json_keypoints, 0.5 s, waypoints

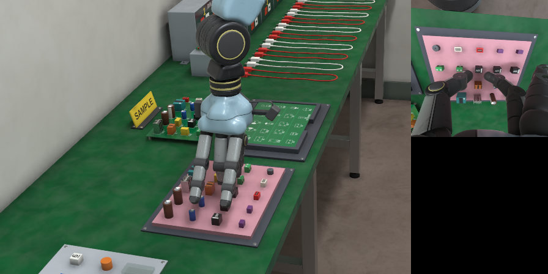R 521 325 50, -1 5 -100, -20 98 6, 24, tips 0 -27 176, 30 120 161, 0 20 177, -30 120 161. Camera -110 1329 736, 50 -74 -45, -85 -52 -9
{"arm": {"points": [522.7, 318.5, 169.6, 525.5, 303.6, 48.6, 516.7, 346.3, 51.0], "thumb": [0.0, -26.7, 175.5], "index": [30.3, 120.3, 160.9], "middle": [0.0, 20.2, 177.2], "ring": [-30.3, 120.3, 160.9]}}

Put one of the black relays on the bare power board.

{"arm": {"points": [522.3, 318.6, 168.3, 525.1, 303.4, 47.3, 516.4, 346.7, 49.7], "thumb": [0.0, -24.7, 175.5], "index": [30.3, 124.6, 156.6], "middle": [0.0, 22.8, 178.1], "ring": [-30.3, 124.6, 156.6]}}
